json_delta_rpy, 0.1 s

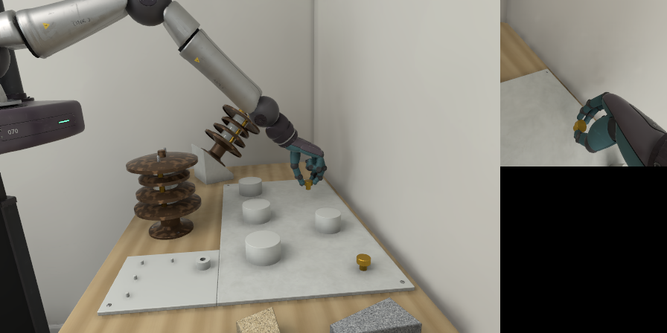R 651 390 891, 5 2 -100, 82 57 6, 18, tips 16 31 124, 24 63 125, 6 64 125, -10 41 59, -21 40 53. Base. Camera 771 -494 1197, -29 91 -28, 95 29 -5

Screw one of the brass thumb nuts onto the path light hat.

{"arm": {"position": {"x": -16.2, "y": -9.4, "z": 13.7}, "rotation": {"roll": 0.0, "pitch": -0.2, "yaw": 2.8}, "grip": 0.03, "thumb": {"thumb_x": 0.7, "thumb_y": 1.7, "thumb_z": -0.7}, "middle": {"middle_x": -0.7, "middle_y": -1.2, "middle_z": -0.6}}}
